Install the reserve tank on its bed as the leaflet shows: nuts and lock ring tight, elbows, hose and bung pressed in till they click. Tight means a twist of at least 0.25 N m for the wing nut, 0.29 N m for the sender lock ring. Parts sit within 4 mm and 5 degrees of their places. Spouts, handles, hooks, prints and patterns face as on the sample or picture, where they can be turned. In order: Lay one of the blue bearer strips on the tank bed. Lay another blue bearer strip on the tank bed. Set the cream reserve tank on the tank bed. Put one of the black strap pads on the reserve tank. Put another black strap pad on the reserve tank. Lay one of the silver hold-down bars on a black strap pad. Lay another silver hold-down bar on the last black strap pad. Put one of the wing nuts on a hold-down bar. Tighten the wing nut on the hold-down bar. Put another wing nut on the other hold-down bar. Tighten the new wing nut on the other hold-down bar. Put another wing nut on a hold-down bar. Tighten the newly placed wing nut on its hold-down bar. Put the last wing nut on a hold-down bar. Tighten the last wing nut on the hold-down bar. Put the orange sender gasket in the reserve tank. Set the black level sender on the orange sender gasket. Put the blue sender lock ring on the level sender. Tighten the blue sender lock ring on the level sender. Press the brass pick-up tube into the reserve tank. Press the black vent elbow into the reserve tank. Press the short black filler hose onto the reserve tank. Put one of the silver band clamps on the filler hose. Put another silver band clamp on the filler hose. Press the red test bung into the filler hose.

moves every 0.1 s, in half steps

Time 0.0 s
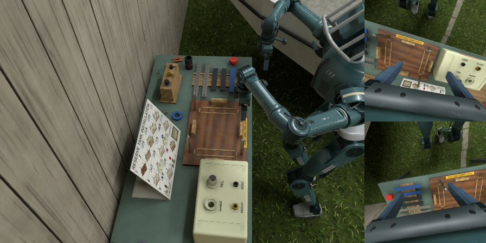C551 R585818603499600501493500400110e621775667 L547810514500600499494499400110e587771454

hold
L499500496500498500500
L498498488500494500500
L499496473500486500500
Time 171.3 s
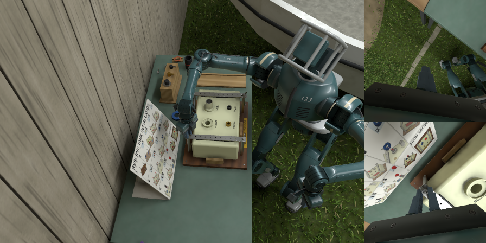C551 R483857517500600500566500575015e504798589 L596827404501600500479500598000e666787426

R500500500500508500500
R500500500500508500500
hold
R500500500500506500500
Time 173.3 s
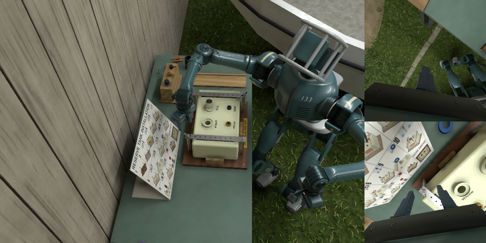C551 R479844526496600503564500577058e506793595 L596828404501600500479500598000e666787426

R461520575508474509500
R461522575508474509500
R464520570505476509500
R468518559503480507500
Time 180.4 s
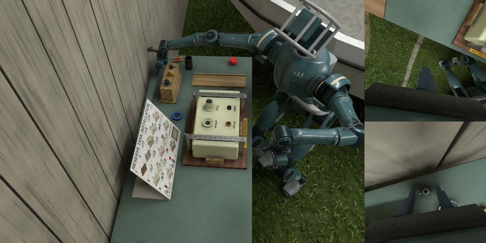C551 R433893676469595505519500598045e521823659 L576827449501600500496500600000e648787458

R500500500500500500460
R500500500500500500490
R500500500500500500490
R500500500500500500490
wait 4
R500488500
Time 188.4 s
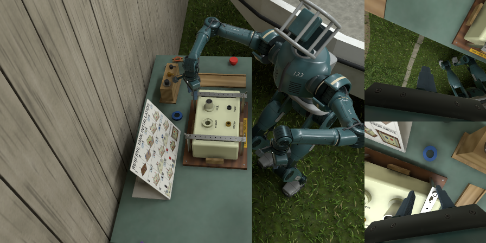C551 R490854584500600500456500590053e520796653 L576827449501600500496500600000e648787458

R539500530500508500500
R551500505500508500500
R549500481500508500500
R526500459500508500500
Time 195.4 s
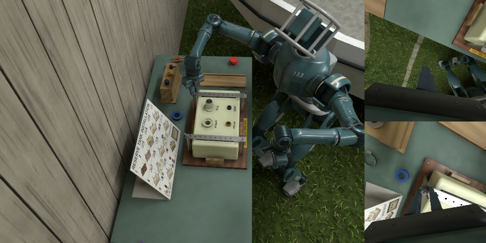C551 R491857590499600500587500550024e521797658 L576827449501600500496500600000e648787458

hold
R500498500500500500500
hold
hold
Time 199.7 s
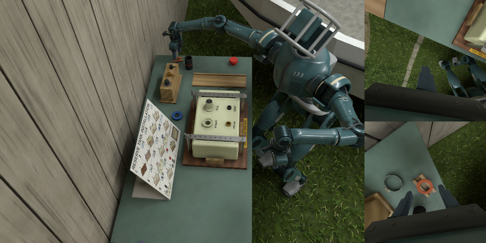C551 R465886703500600500538500593066e534814680 L576827449501600500496500600000e648787458

R499518498
R499528498
R500532500
R500526500
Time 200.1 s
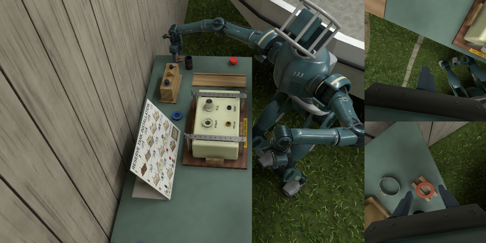C551 R465892702500600500538500593066e532816678 L576827449501600500496500600000e648787458

R499514498
hold
hold
R500500500500500500477
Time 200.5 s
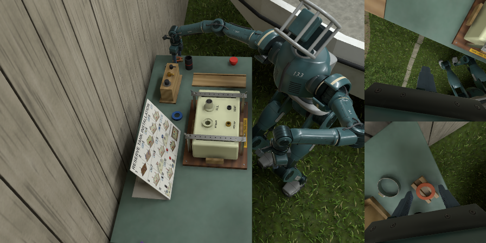C551 R465893702500600500538500593065e532817677 L576827449501600500496500600000e648787458

hold
hold
hold
hold
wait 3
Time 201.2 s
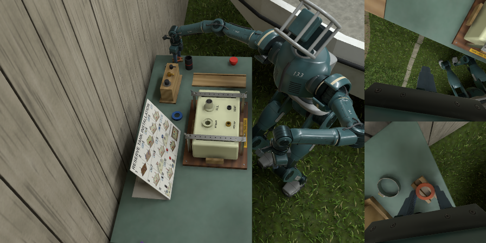C551 R465893702500600500538500593046e532817677 L576827449501600500496500600000e648787458

R502490496
R504476489
R506454479
R507434471500498500500
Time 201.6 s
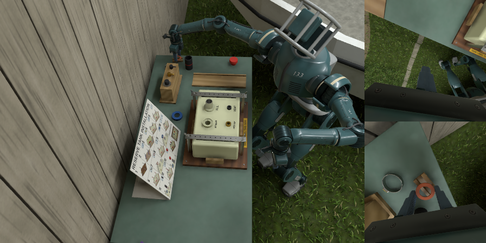C551 R465888700500600500538500593046e535814681 L576827449501600500496500600000e648787458

R508418462
R513412456500498500500
R514418445500498500500
R518430434500496500500
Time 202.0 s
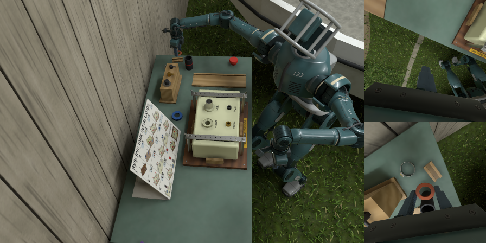C551 R468870691499600500536500593046e543812688 L576827449501600500496500600000e648787458

R521446421
R525462410499496498500
R526474402499494498500
R526478399
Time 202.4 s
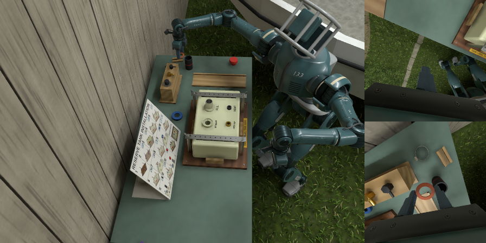C551 R473861672499600501533500594046e546812690 L576827449501600500496500600000e648787458

R528480398499496498500
R530480396499494498500
R530480396499494498500
R527480396499496498500
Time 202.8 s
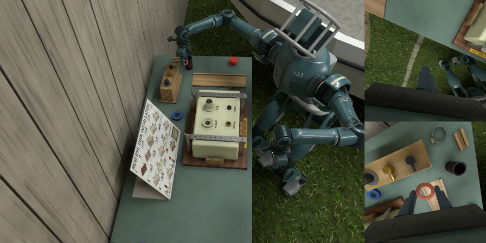C551 R479856650499600501530500595046e543811688 L576827449501600500496500600000e648787458

R526480399499496498500e473478476 Le500500500
R526480399500496500500
R528478398498496501500
R528482398499494498500
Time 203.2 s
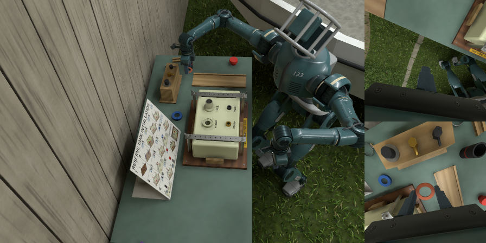C551 R485852628499600501527500596046e537806682 L576827449501600500496500600000e648787458

R526480399
R528480398499496498500
R528480398498494501500e463468445
R528482398498494501500e464462436
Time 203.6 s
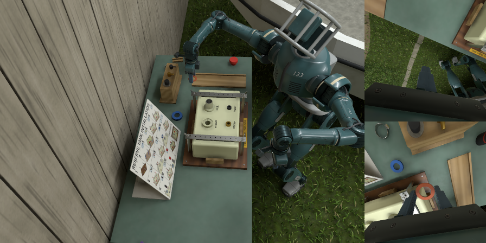C551 R491848606499600501523500597046e528800671 L576827449501600500496500600000e648787458

R528482398500496500500
R527484396500496500500
R527484396499496498500
R528484398499496498500
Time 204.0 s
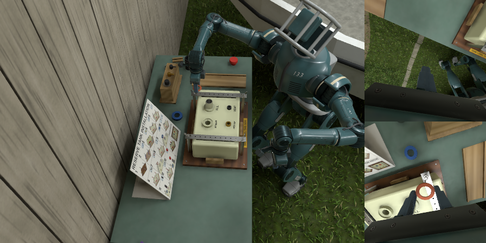C551 R497844584500600501520499598046e521793655 L576827449501600500496500600000e648787458

R526484399498494501500
R528484398498494501500e487474410
R528486398500496500500
R528488398500496500500
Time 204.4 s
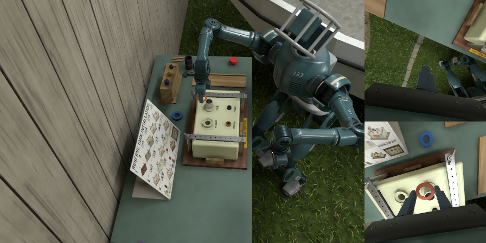C551 R503840562499600501517499599046e518788635 L576827449501600500496500600000e648787458

R526502405497494500500
R524516412497494500500
R518530427500496500500
R515540442
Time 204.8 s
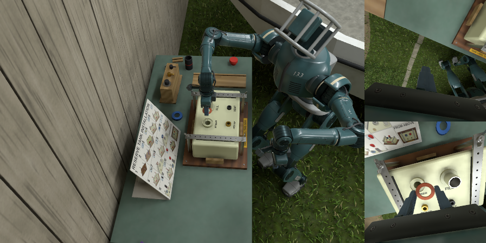C551 R508843543500600501513499599046e518789617 L576827449501600500496500600000e648787458

R511538463
R506526479
R502514490
hold
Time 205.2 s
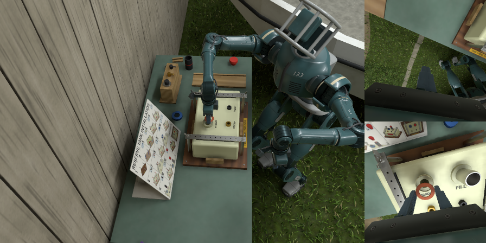C551 R509849537499600501513500599046e518791611 L576827449501600500496500600000e648787458

hold
hold
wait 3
R498504501499500496500
R496508501497500490500
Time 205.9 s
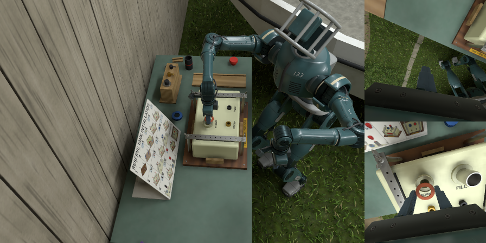C551 R509850537502600500513500599046e518792612 L576827449501600500496500600000e648787458

R493516501496500483500
R494522502498500478500
R494522502500500484500
R496520501498500491500
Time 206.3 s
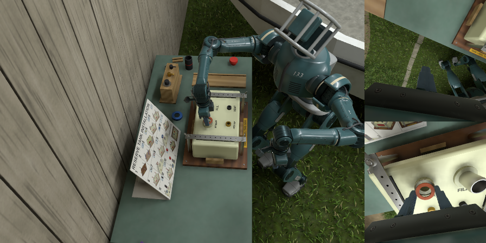C551 R508854538514599499513500599046e517797612 L576827449501600500496500600000e648787458

R500514500
R500508500
R497504500
R496502501
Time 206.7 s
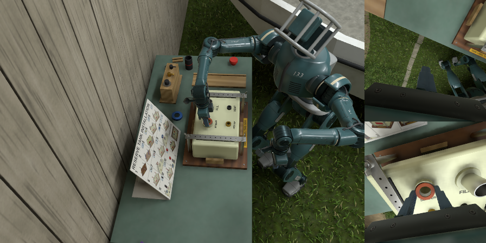C551 R507856538515599498513500599046e516798612 L576827449501600500496500600000e648787458

hold
R498500501500500500516
hold
hold
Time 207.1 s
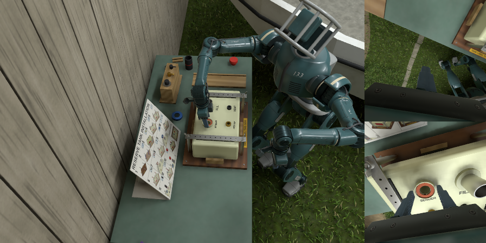C551 R507856538515599498513500599061e516798612 L576827449501600500496500600000e648787458

hold
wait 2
R498490504
R493480511500498500488
R483472527501494502500
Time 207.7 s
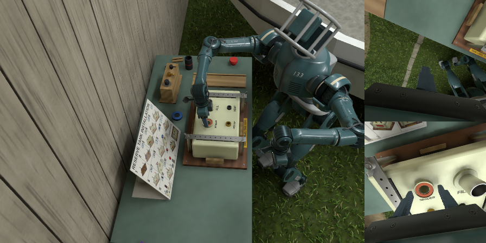C551 R507854539515599498512500599060e516797613 L576827449501600500496500600000e648787458

R471472544501492502500
R456478564500490503500
R448486578501488504500
R442496588501486504500e497494564
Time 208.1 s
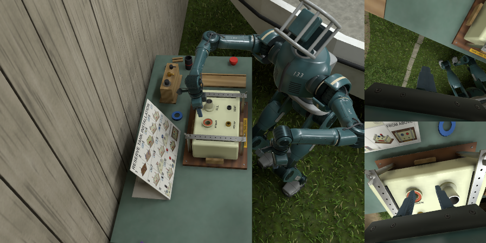C551 R498849552513599499505500600050e515796623 L576827449501600500496500600000e648787458

R442504588501484504500
R441508589499486506500
R439508590499486506500
R439508590501484504500
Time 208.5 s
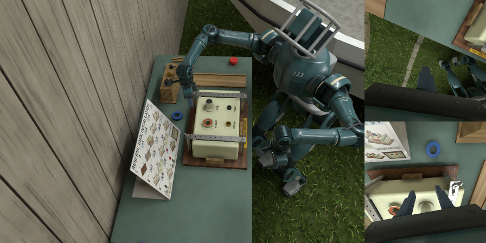C551 R485850571509600500494501600050e516797637 L576827449501600500496500600000e648787458

R441508589501484504500
R441508589499486506500
R441508589499486506500
R441506589499486506500
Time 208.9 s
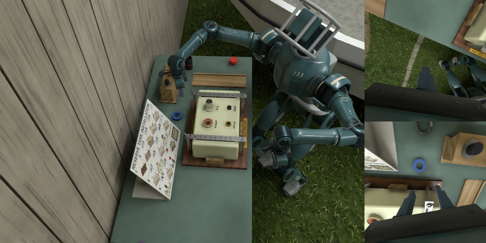C551 R473852590506600501483500598050e517799648 L576827449501600500496500600000e648787458

R441506589499486506500
R441508589499486506500e510500528
R441508586499484506500e505504519
R448506578499486506500e505504516
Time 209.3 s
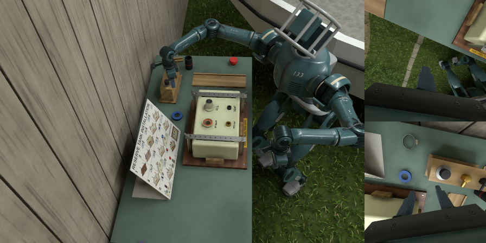C551 R460853609502600500472500596050e519801654 L576827449501600500496500600000e648787458

R456506566500488503500e503504507
R468504549500492503500e500506503
R478502530
R489500514501498502500
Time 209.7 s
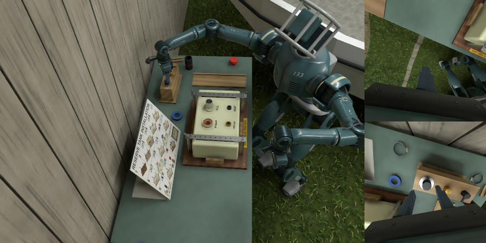C551 R453854620500600500466500594050e519802655 L576828449501600500496500600000e648787458

R498500504
hold
hold
hold
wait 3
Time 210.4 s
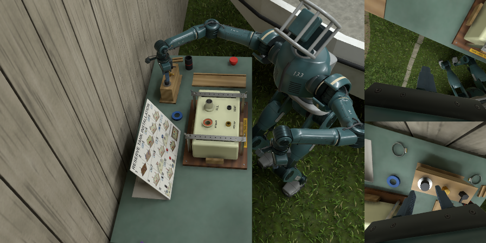C551 R452854621500600500466500594050e519802655 L576827449501600500496500600000e648787458

R499506498
R499512498
R500520497
R502526499
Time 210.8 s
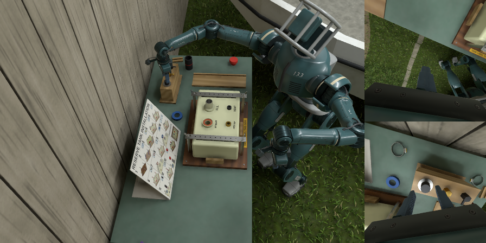C551 R452857620500600500466500594050e519803655 L576827449501600500496500600000e648787458

R500532500
R500532500
R500526500
R500522500
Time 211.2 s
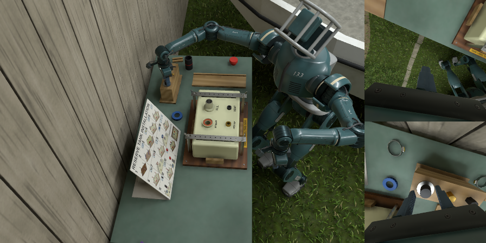C551 R452864620500600500466500594050e519805655 L576827449501600500496500600000e648787458

R500514500
R500506500
R500502500
R500502500500500500460
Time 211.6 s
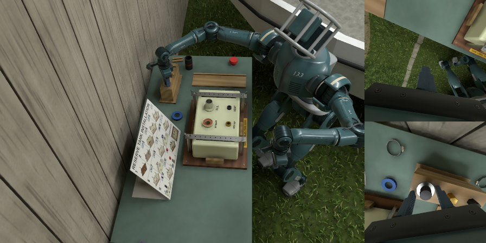C551 R452865620500600500466500594050e519806655 L576827449501600500496500600000e648787458

R500500500500500500460
R500500500500500500460
R500500500500500500464
hold
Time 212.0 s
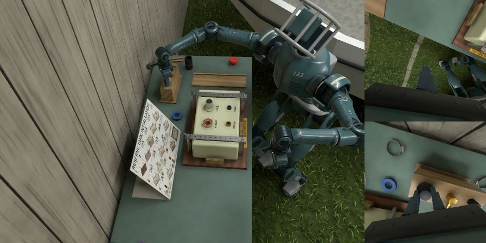C551 R452865620500600500466500594027e519806655 L576827449501600500496500600000e648787458

hold
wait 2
R500490500
R500476500
R500452500
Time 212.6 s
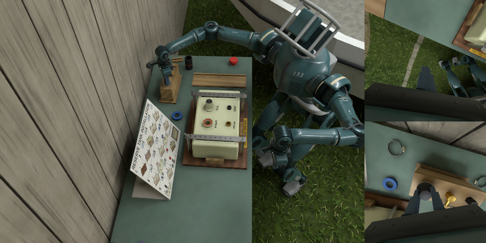C551 R452862621500600500466500594027e519805655 L576827449501600500496500600000e648787458

R500432500
R500416500
R500406500
R502404499
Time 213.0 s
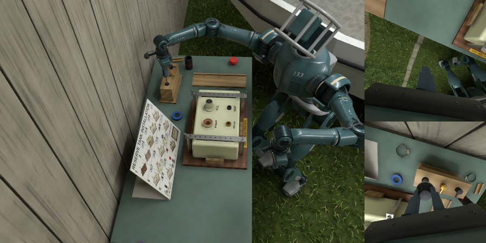C551 R452843621500600500466500594027e519799654 L576827449501600500496500600000e648787458

R503408495
R512426483
R522448470500498500500
R536476453e508484507
